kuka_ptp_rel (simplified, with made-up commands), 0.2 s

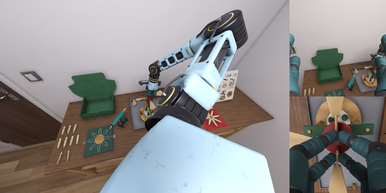R joints 29 120 -70 117 -70 42 -137, 271 -503 272, 9 9 -99, 62 -78 -1, 0, tips 19 -6 130, 19 7 131, -19 7 131, -19 -9 131. L joints 72 43 2 124 -79 79 -72, 349 135 830, 47 -88 -7, -88 -47 -1, 112, tips 19 66 131, 19 -66 131, -19 -66 131, -19 66 131. Torso joints 902. Base. Head -63 49. Camera 88 -70 799, 30 -58 -76, -89 -46 0

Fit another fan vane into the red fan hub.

R: PTP_REL {A1 4.97, A2 1.04, A3 -5.90, A4 -1.04, A5 6.69, A6 -2.15, A7 -9.16}
